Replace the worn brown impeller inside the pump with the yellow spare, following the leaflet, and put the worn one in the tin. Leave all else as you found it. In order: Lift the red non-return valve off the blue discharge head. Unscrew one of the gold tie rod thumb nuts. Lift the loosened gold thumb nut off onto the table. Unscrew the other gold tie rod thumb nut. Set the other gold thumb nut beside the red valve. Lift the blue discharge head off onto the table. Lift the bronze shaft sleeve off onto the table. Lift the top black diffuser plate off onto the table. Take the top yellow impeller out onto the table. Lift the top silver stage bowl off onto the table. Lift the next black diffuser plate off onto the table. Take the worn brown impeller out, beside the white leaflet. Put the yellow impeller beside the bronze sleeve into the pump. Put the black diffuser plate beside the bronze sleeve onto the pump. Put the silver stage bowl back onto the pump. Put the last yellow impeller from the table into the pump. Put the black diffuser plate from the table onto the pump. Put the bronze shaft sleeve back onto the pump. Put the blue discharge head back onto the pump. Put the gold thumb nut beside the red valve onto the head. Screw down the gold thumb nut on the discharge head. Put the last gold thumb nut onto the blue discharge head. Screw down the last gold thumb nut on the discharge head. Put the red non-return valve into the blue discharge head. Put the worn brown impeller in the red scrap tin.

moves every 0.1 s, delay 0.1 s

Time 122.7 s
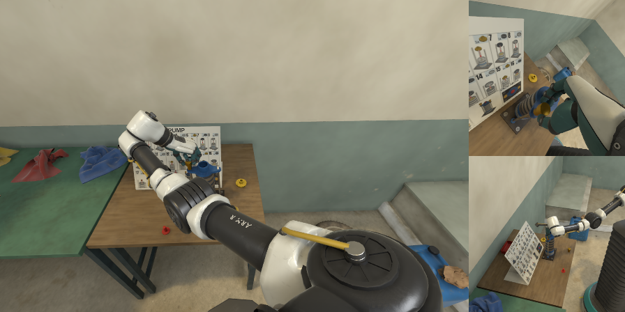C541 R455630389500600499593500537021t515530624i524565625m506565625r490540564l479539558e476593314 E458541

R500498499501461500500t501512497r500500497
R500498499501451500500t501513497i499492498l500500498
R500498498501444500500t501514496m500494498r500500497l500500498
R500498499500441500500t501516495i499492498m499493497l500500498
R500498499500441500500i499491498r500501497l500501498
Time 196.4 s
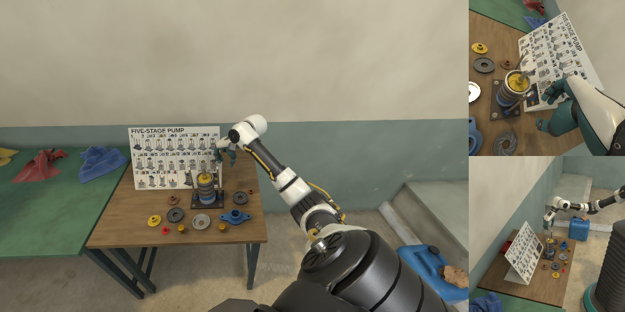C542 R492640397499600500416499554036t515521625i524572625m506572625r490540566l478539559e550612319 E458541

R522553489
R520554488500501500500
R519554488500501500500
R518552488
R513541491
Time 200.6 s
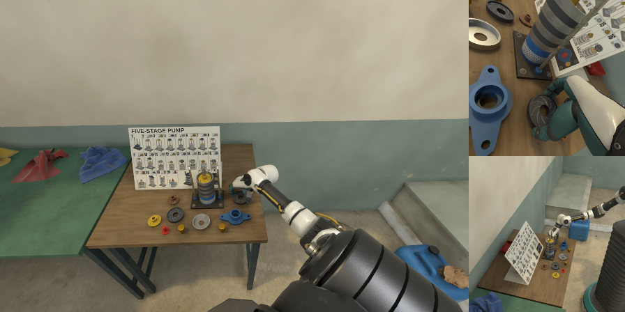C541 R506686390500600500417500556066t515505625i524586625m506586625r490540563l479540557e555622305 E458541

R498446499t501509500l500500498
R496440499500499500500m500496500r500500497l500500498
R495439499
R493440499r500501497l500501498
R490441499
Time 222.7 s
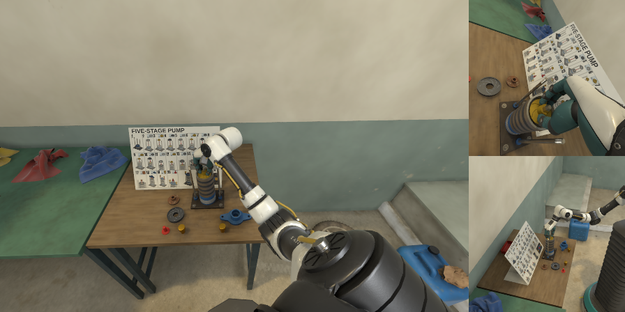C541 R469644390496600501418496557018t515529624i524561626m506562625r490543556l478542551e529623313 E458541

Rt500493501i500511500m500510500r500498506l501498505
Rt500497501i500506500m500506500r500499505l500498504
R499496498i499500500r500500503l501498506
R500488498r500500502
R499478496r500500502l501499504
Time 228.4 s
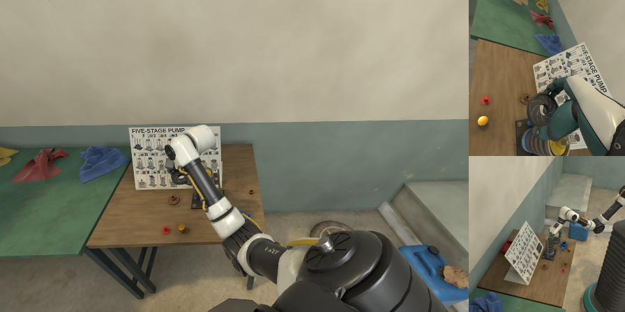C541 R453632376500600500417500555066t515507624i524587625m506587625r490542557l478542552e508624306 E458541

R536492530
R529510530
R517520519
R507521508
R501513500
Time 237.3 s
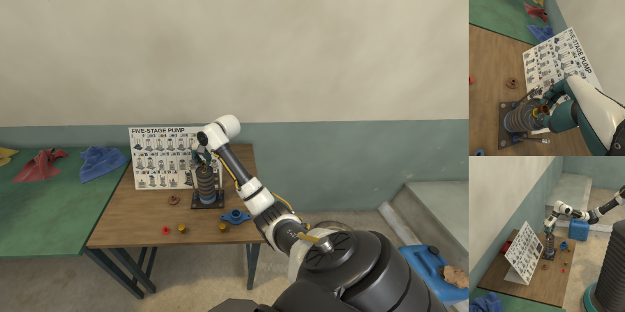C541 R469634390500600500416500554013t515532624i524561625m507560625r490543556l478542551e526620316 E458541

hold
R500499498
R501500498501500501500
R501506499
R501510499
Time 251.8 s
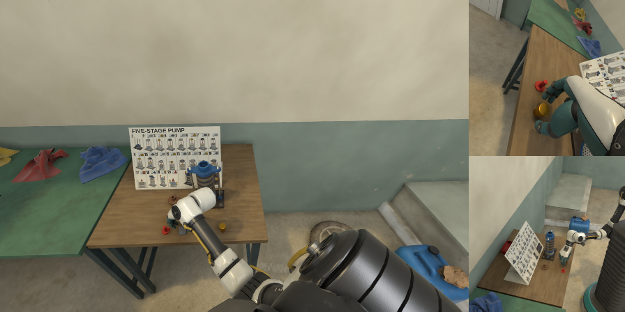C541 R447682351500600500405500532041t515518625i524574626m506574625r490540566l479540559e513637279 E458541

Rt500505499i500496499m500497499r500500498l500500499
Rt500502500i500498500m500499500r499500500l500499500
Rt500504500i500495500m500496500r500500501
Rt500511500i500490500m500489500r500500501l500500501
Rt500504500i500497500m500497500
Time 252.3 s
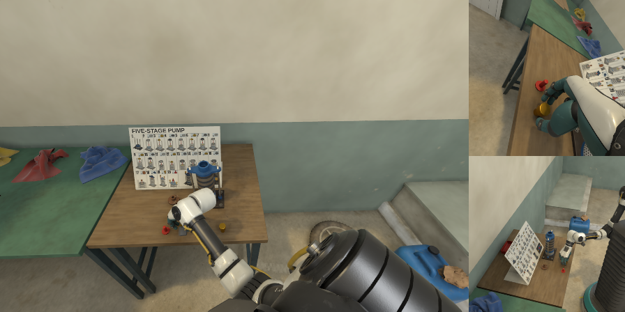C541 R447682351500600500405500532032t515523624i524569626m506570625r490540566l479539559e513637278 E458541

Rt500506499i500497499m500498499r500500499l500500499
Rt501509497i499496498m500498498r500500497l501500497
Rt501513496i499493498m500495498
R500493499500499500500t501511497r500500497l501501497
R500484499500498500500m499494499r500500497l501500497
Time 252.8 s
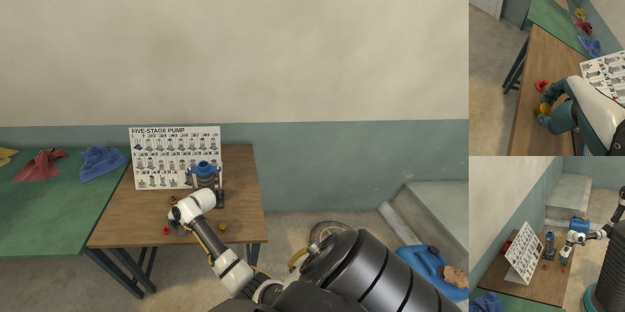C541 R447682351500600500405500532020t515530623i524565625m507566624r490540563l479539557e513637278 E458541

R499469501501494500500i499493498
R500455503501489500500t501511497r500500497l500500498
R501446507500485500500l500500498
R502444510499483500500r500501497l500500498
R503444516500483499500
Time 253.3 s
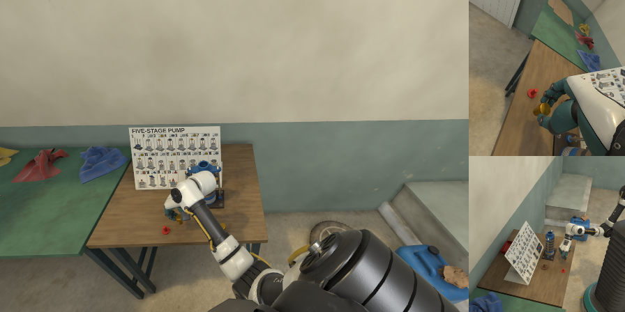C541 R448664353500600500401500516020t515530624i524564625m506565625r490540559l479539553e513635285 E458541

R504446521500483499500m500494498r500501498l500501498
R504449527500483500500
R506453532499483500500
R507457537499484500500t500512497r499501499l500501499
R508460541500484500500
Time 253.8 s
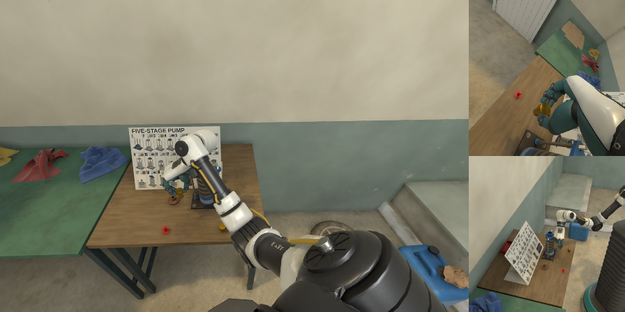C541 R450639366500600500401500487020t515530624i524564625m506565625r490541557l479540551e512624308 E458541

R508465542500483500500
R508469541500482500500r500502499l500501500
R507475536500483500500
R505485527501487501500
R504495518501492500500
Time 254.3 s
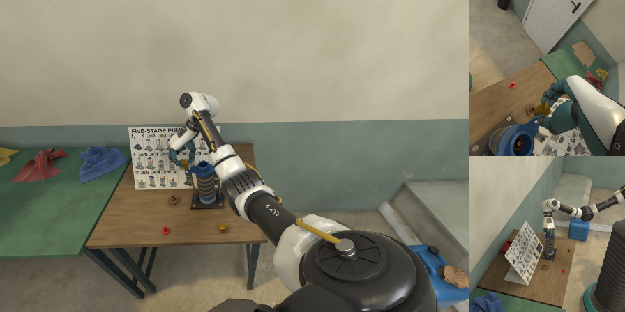C542 R454625386500600499409500459020t515530624i524564625m506565625r490543556l478542551e505600328 E458541

hold
R501498501
hold
hold
hold
hold
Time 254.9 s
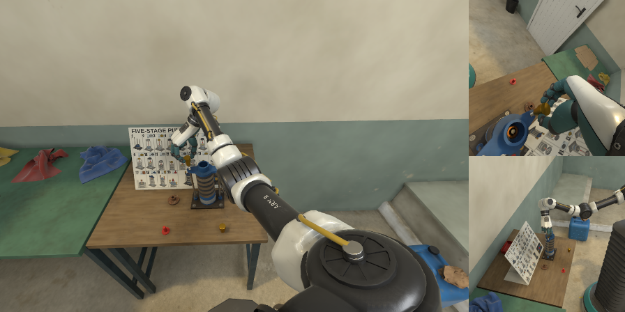C542 R455625390500600500411500455020t515530624i524564625m506565625r490543556l478542551e502593331 E458541

hold
R500498497
hold
hold
R500498498
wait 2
R501498499500499501500
R502499499501499501500
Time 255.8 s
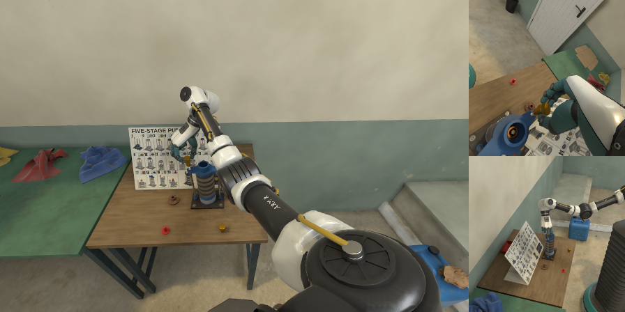C542 R455625389500600500411500455020t515530624i524564625m506565625r490543556l478542551e503593331 E458541

R502500499501500501500
R501501498
R500501498
R500503498
R500504498
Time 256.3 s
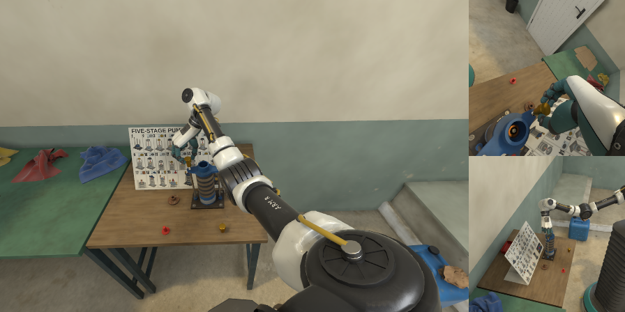C542 R455626390499600501411500454020t515530624i524564625m506565625r490543556l478542551e503594331 E458541

R500504498
R500504498
R500504498
R501504498t501511497m500493497
hold
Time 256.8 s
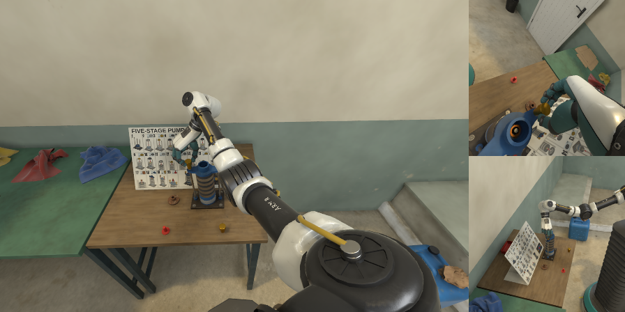C542 R456630390499600500411499454020t515530624i524564625m506565625r490543556l478542551e504595331 E458541

hold
hold
R500499499500505500500t500513497i499493499
R500499499500512500500t501514496m500493497
R500499499500526500500i499492498
R500499499500539500500m500492497
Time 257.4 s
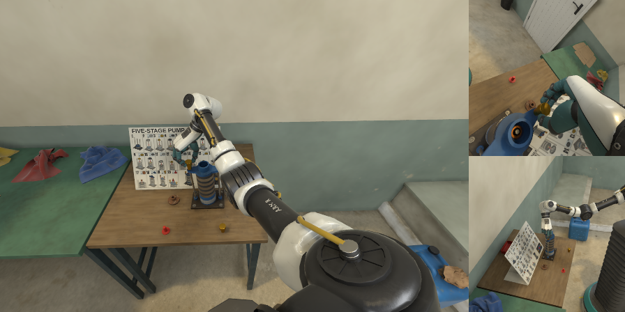C541 R456630390499600501408499461020t515530624i524564625m506565624r490543556l478542551e505597330 E458541

R500499498500551501500
R500499499500557501500
R500499499500560501500
R500499499500561500500
R500499499500561500500
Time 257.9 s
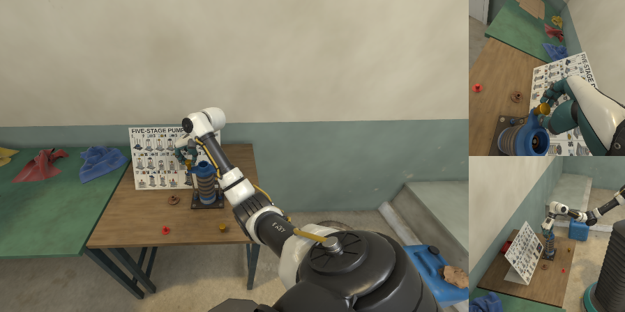C541 R455630390499600500409499542019t515530624i524564625m506564624r490543556l478542551e512616318 E458541

R500499499500561500500
R501499499500561500500
R501499499500561500500
R501499499500561500500
R501499499500561500500
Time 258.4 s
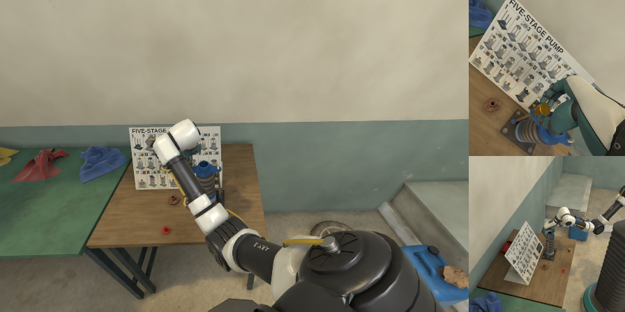C541 R456630390498600500491500600019t515529624i524564625m506564624r490543556l478542551e495619305 E458541

R501499499499560499500
R501499499499559499500
R501498499500555500500
R501498499500548500500
R501498499500530500500
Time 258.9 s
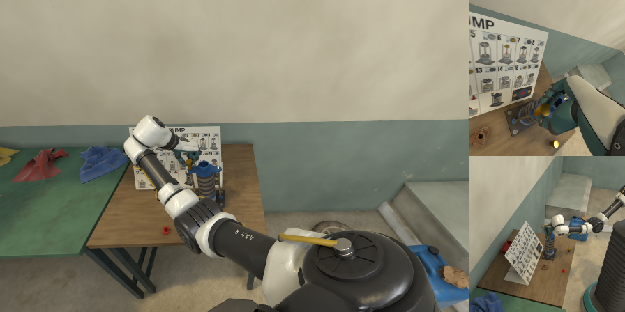C541 R456630390499600501580501560019t515529624i524563625m506563624r490543556l478542551e480603310 E458541

R501498498500513500500
Rt503516496i498495499m500494498
hold
hold
R500499498499495500500t501509498i500497499m500497499
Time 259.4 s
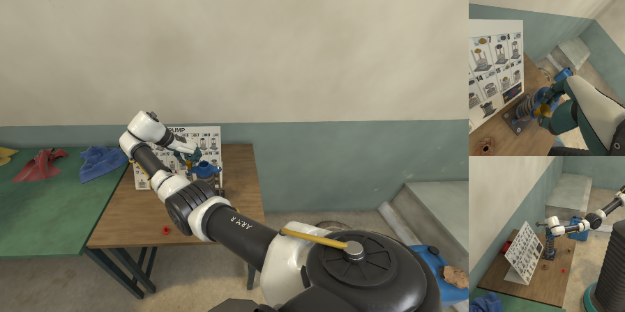C541 R456630390499600501593500536020t515528624i523563625m506563624r490543556l478542551e477595313 E458541

R500499498499488500500t500501500i501499500m500499500
R499499498500473500500t499498500i500502500m500502500
R499499498500459500500t499496500i500504500m500504500
R499499497500449500500t499496500i500504500m500505500
R500498498501443500500
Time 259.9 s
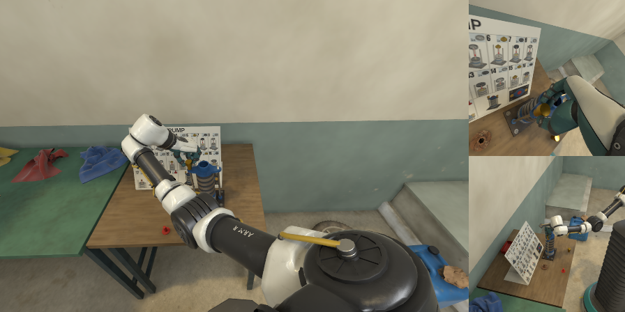C541 R456630390499600500577500564025t515526624i524565625m506565624r490543556l478542551e480604309 E458541

R500498498501441500500i500503500r500498504l500499503
R500498499501440499500r500499503
R500498499501440499500i500502500m500501501r500498507l501498506
R500498499501439500500r500499504l501499503
R500498498501440500500t501500500r500500504
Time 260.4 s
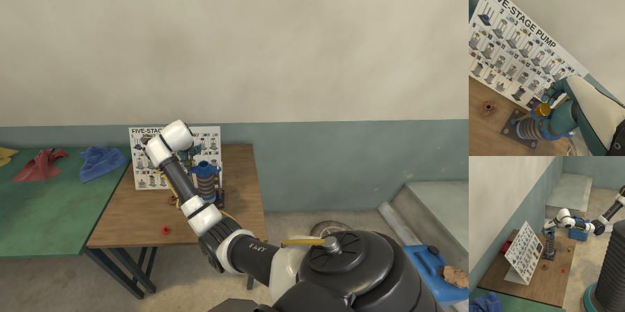C541 R455630390500600500487500599031t514523625i524570625m506569625r490542560l478541554e494619305 E458541

R500498498501439500500m500501500r500500502l500500502
R500498498500439500500r500500502
R500498499500439500500r500500502
R500497499499441500500r500500502l500500501
R500498499499443500500r500499501
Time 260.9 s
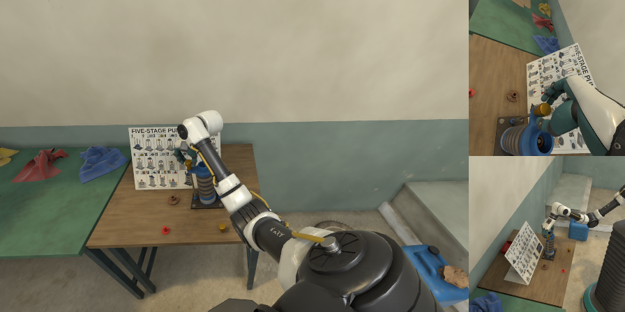C541 R455630390500600502404499528032t515523625i524570625m506571625r490541565l478540558e512612321 E458541

R500497498500448500500r500499501
R499497498500455501500l501499501
R499497498500462500500
R500497498500474500500
hold
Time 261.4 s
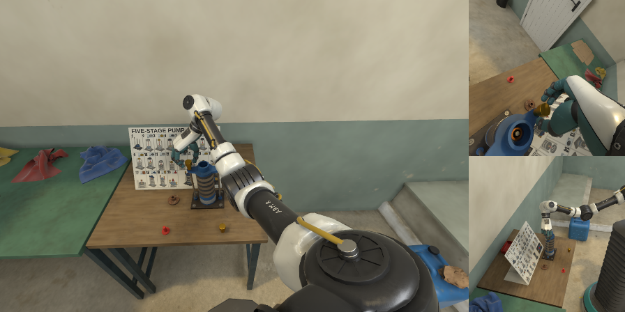C542 R455630389499600501410499456032t515523625i524570625m506571625r490540566l479539559e504595330 E458541

hold
hold
hold
Rt500504500i500496500m500496500
Rt500506500i500495500m500495500
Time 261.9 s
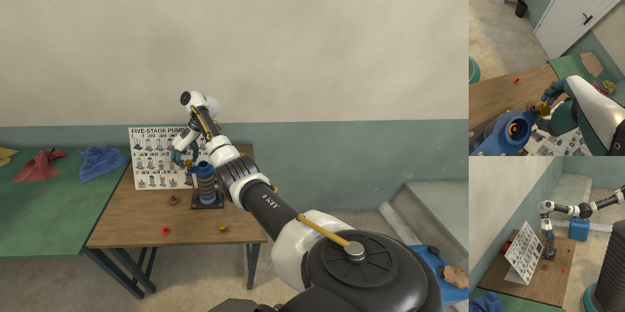C541 R455630390499600501415499447032t515523625i524570625m506571625r490540566l479539559e501592332 E458541

Ri500495500m500495500
Rt500505500i500495500m500495500
Rt500503499i500499499m500499499
Rt500509497i499497498m500497498r500500498l500500498
Rt501516495i499494498m500495497r500500497
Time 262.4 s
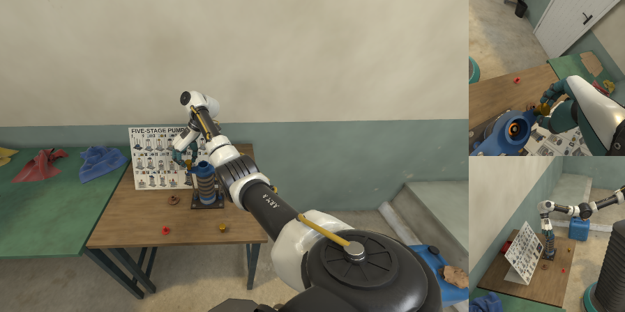C542 R455630390499600501415500447022t515528624i524564625m506565625r490540566l479539559e501592332 E458541

Rt501517495i499493498m499494497l501500497
Ri499493498m499493498r500500497
R500498498500511500500i499493498r500500497l501501497
R499498498500524500500r500500497
R500498497500535500500m500494498r500500497l500500498
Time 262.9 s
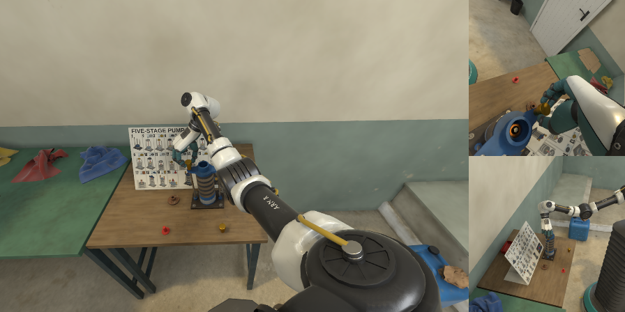C542 R455630389500600501408500460020t515529624i524563625m506563625r490540561l479540555e505597330 E458541

R500498498500540501500r500500497l500500498
R500498498500548501500
R499498498499555501500
R499498498499559501500t503516495r500501498l500501499
R499498498499560501500
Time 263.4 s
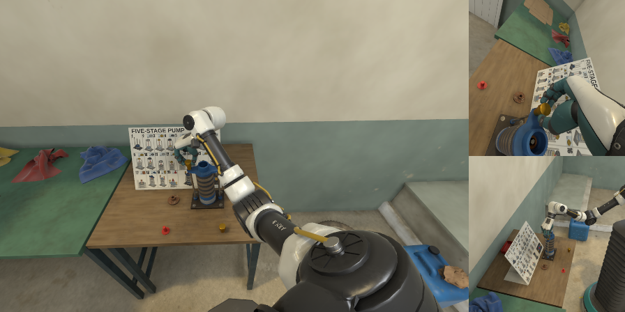C541 R455630389499600500406499533020t514529624i524563625m506564625r490540558l479540553e512613321 E458541

R499498498500560500500
R499498498500560500500i498493498r499501499l500501499
R499498498499560499500
R499498499499560499500
R500498499499560499500r500502499
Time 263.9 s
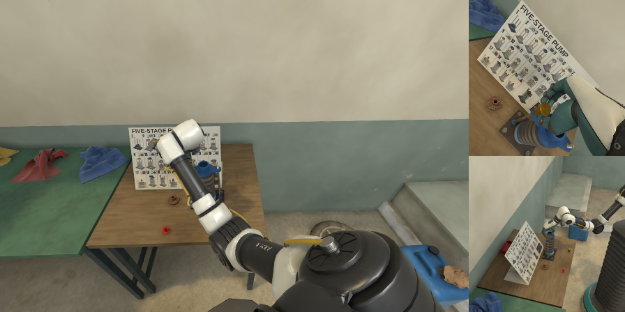C541 R455630390498600500480499598020t515530624i523564625m506564625r490541556l478541551e498621306 E458541

R500498498499561499500
R500498499499560499500
R500498499500559500500
R500497498500553500500
R500497498500547500500
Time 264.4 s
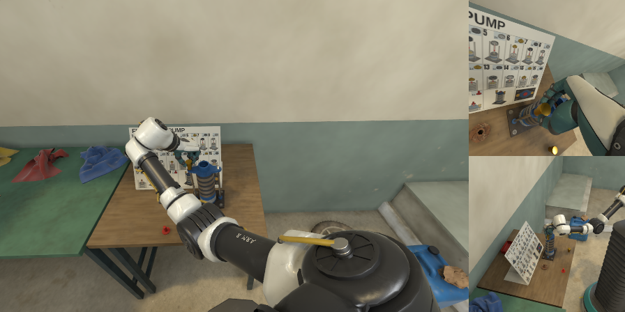C541 R455630390499600501573500568020t515529624i523564625m506564625r490543556l478542551e482608307 E458541

R500497498499533500500
R501497498
hold
hold
R500497498500495500500t501510498i499495499m500496499
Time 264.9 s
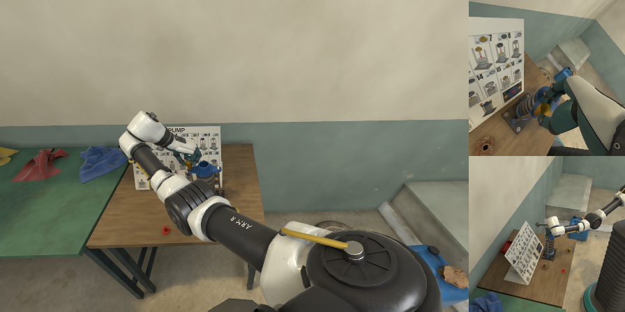C541 R456630389499600500593501536020t515529624i523564625m506564625r490543556l478542551e476594313 E458541

R500497498501488500500t500502500i500499500m500499500
R500498498501474500500t500499500i500501500m500502500
R500498498500461500500t499497500i500503500m500504500
R500498498500450500500t499496500i500504500m500504500
R500498499501443500500m500503500
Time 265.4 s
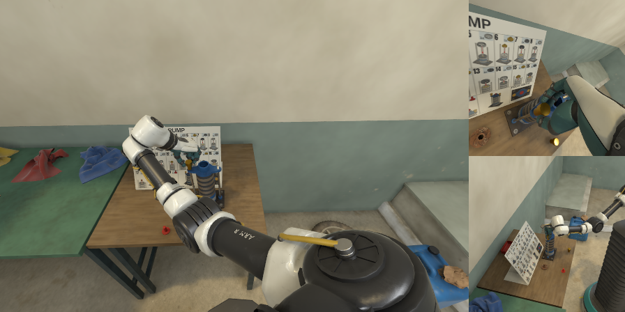C541 R455630390499600500571501570025t515527624i523567625m506567625r490543556l478542551e480604309 E458541

R501499499501440499500m500502500r500499502l500499501
R500498499501440499500i500501500m500502500r500498504l500499503
R500498498501440500500t500499500i500501500r500499503l500499503
R500498498501439500500r500499506l501499505
R500498498501440500500i500501500
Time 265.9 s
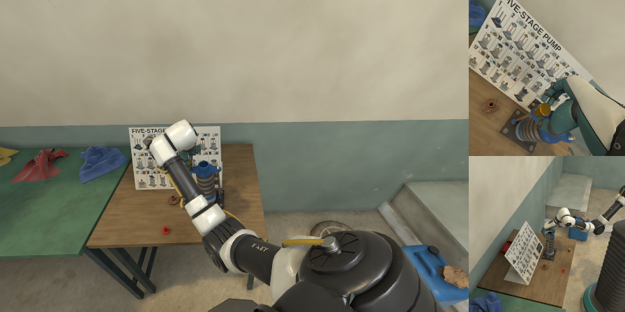C541 R455630390499600500476499597031t515524624i524570625m506570625r490541559l478540554e495619305 E458541

R499498499501440500500r500500504l500500503
R500498499500440500500r500500502l500500502
R500498499500440500500r500500502l500500502
R500497499500441500500
R500498498500442500500
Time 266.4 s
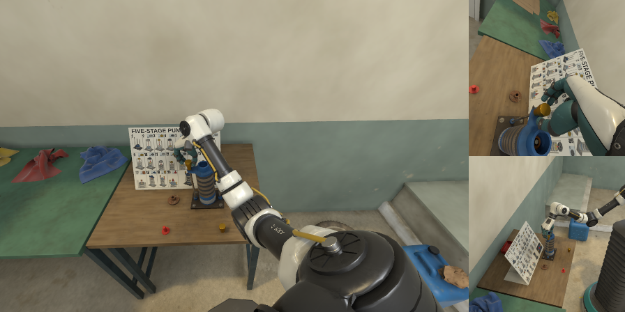C541 R455630390500600501404499528032t515524624i524570625m506570625r490541565l478540559e511615318 E458541

R500497498499448500500r500499501l501499501
R500497498499456500500
R500497498500462500500
R500498497501474500500
R500497498501488500500
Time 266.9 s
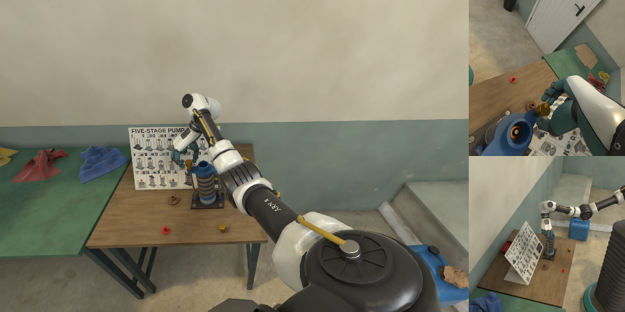C542 R455630389499600500413499451032t515523624i524570625m506570625r490540566l479539560e504596330 E458541

R501498498
R501498498500500500500
hold
Rt500505500i500495500m500496500
hold
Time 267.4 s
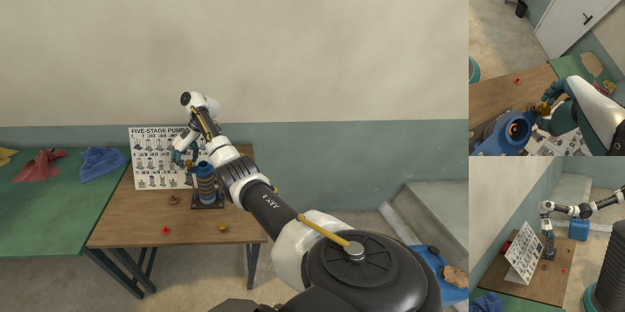C541 R455630389499600501415499447032t515524624i524570625m506570625r490540566l479539560e501592332 E458541

Rt500505500i500495500m500496500
Rt500500499i500495500m500495500
Rt500501500i500499500m501500500
Rt500507498i500498499m500499499r500500499l500500499
Rt501515497i499496498m500496498r500500497l500500497
Rt502518495i499493498m500494498l501500497
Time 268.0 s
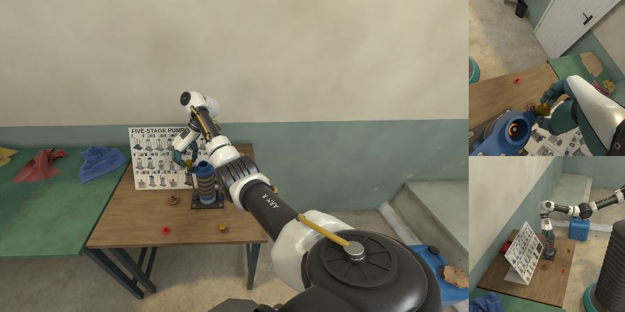C541 R455630389499600501415499447023t515527624i524564625m506565625r490540566l479539560e501592332 E458541

R500498498500505500500i499493498m500494498r500500497
R500498498500517500500t502517495i499492498m500493498r500500497l501501497
R500498497500530500500
R500498497500538500500r500500497l500500498
R500498498500543501500r500500497l500500498
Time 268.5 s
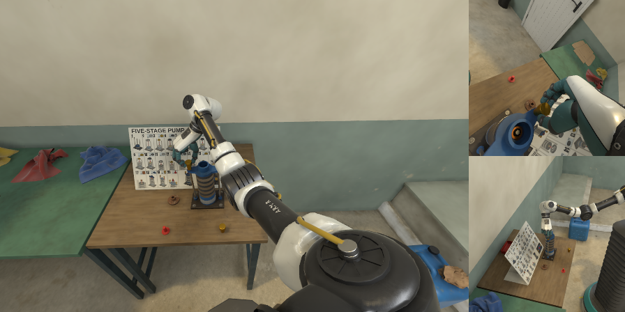C542 R455630389499600501404500472020t514529624i524563625m506564625r490540561l479540555e509603327 E458541

R499498498500551501500
R499498498499557501500
R499498498499559501500r500501498l500501498
R499498498499561500500
R499498498500561500500
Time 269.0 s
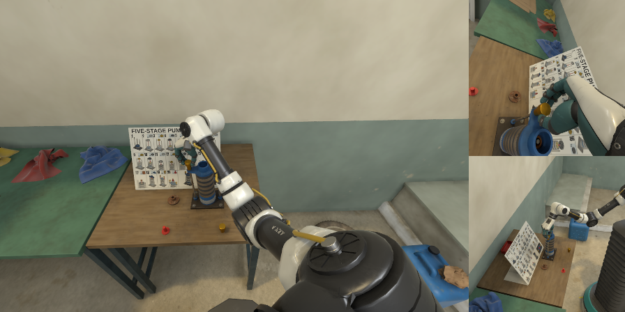C541 R455630389499600500414499551020t514529624i524563625m506564625r491540558l479540553e511617316 E458541

R499498498500561500500m499493497r499501499l500501499
R500498498500561500500
R500498499499560499500
R500498499499560499500t504516495r500502499l500501500
R500497499499560499500
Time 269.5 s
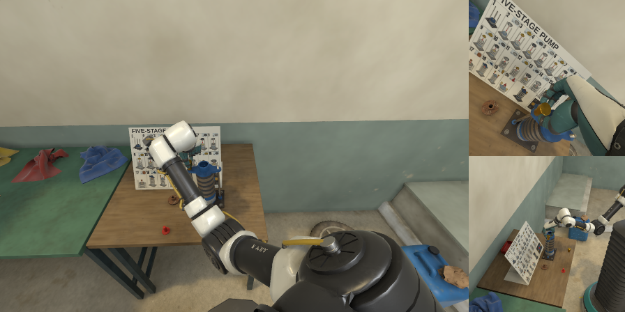C541 R455631390498600501501500600019t514530624i524564625m506564625r490541556l478541551e492619304 E458541

R500497499499559500500
R500497499500556500500
R500497498500551500500
R500497498500541500500
R501497498500523500500
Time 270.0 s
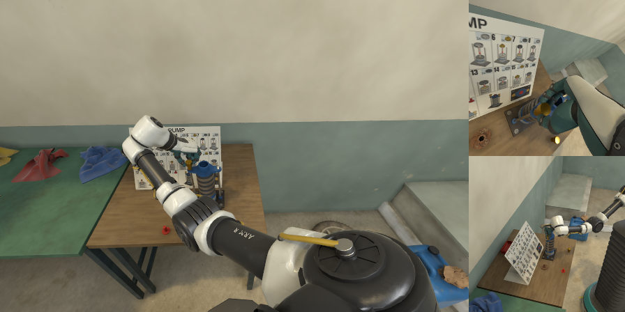C541 R455631390499600501584500555019t515529624i524564625m506564624r490543556l478542551e478601310 E458541

R501497498500509500500
hold
hold
R500497498500495500500t501515496m500494498
R500497499500487500500t500507498i499497499m500497499
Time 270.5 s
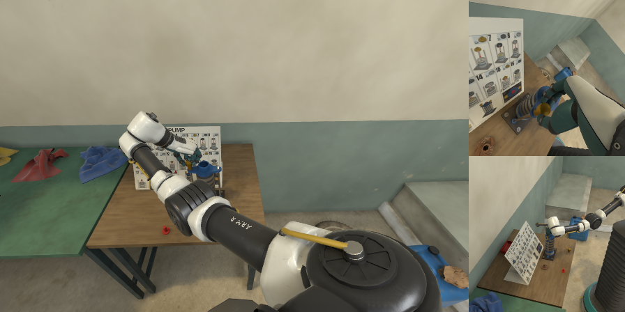C541 R456631389499600501593500536019t516529624i524564625m506563624r490543556l478542551e476595313 E458541

R500497499500473500500t500499500i500501500m500501500
R500498498500459500500t500498500i500503500m500503500
R500498498501448500500t500496500i500504500m500505500
R500498498501443500500i500504500
R500498499501440499500t500497500r500499501l500500501
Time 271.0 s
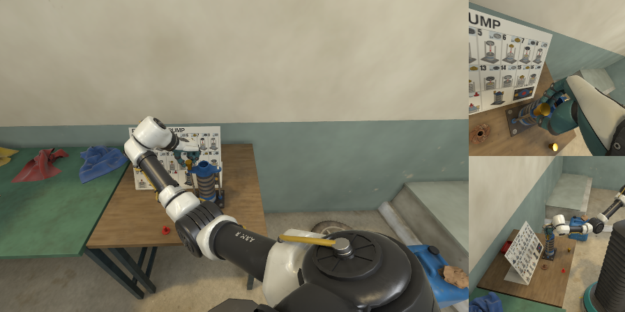C541 R455630390499600500563501578025t516527624i524567625m506566625r490543556l478542551e482609306 E458541

R500498499501440499500t500498500i500502500m500502500r500498504l501498503
R500499499501439499500l501497504
R500498498501440500500t499499500m501501501r500499507l500499503
R500498498501439500500r500499505l500499502
R500498498500440500500r500500504l500500502
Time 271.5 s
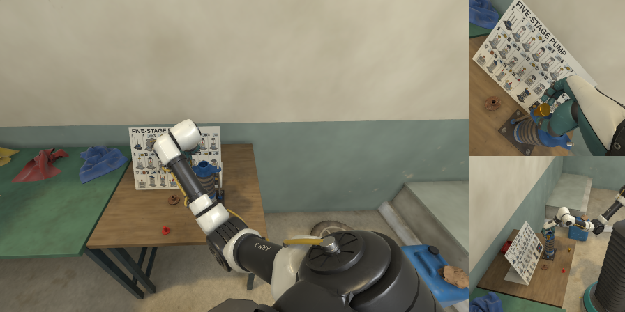C541 R455631390500600501465499594032t516523624i524570625m506570625r490541560l478540555e499620306 E458541

R500498498500440500500r500500502
R500498499500440500500r500500502l500500502
R500498499500441500500
R500498499499442500500l500500502
R500497498499449500500
